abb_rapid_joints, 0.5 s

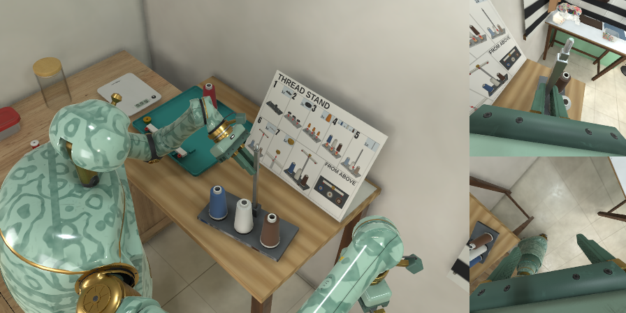R joints 119 50 -88 77 -136 143 153, 530 -355 325, 0 0 -100, 0 -100 0, 110. L joints 38 28 -13 130 93 -110 -146, 487 133 210, 51 -60 -62, -77 -64 0, 11. Torso joints 309. Base. Camera 168 -726 1236, 20 65 -73, 96 -29 0
T_ROB_R: MoveAbsJ [119.5,49.6,-88.5,76.6,-136.2,142.7,153.0], vmax, fine, tool0;
T_ROB_R: g_MoveTo 110.0;
T_ROB_L: MoveAbsJ [38.1,27.6,-12.9,129.5,93.4,-110.2,-146.1], vmax, fine, tool0;
T_ROB_L: g_MoveTo 11.3;
Set_torso [308.9];
Set_base [0.0,0.0,0.0];

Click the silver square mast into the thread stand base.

T_ROB_R: MoveAbsJ [119.2,49.6,-88.4,76.7,-136.2,142.5,153.2], vmax, fine, tool0;
T_ROB_L: MoveAbsJ [35.2,26.0,-11.9,129.3,91.5,-110.0,-148.8], vmax, fine, tool0;
T_ROB_L: g_MoveTo 0.0;
Set_torso [309.9];
